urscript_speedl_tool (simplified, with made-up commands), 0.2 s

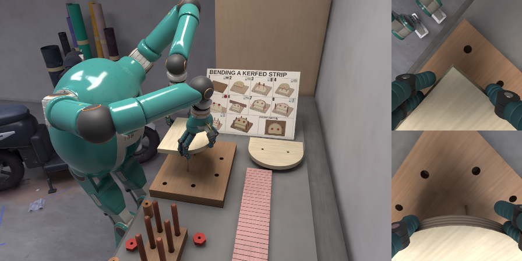R -20 554 764, -8 99 13, -87 0 -49, 82, tips 0 -48 145, 12 46 147, -12 56 146. L -92 553 962, -3 100 8, 92 -1 40, 57, tips 0 38 146, 12 -29 146, -12 -42 147. Base. Camera 739, -3 53 85, 100 6 0

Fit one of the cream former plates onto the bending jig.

right: speedl(in_tool([0.010, -0.006, 0.038, 0.00, -0.03, -0.02]), a=5)
right: rq_move(120)
right: set_thumb([0.000, 0.000, 0.000])
right: set_index([0.000, 0.000, 0.000])
right: set_middle([0.000, 0.000, 0.000])
left: speedl(in_tool([-0.006, 0.001, 0.030, 0.02, 0.04, -0.04]), a=5)
left: rq_move(170)
left: set_thumb([0.000, 0.005, 0.000])
left: set_index([0.000, -0.006, 0.000])
left: set_middle([0.000, -0.005, 0.000])
set_base([0.000, 0.000, 0.00])
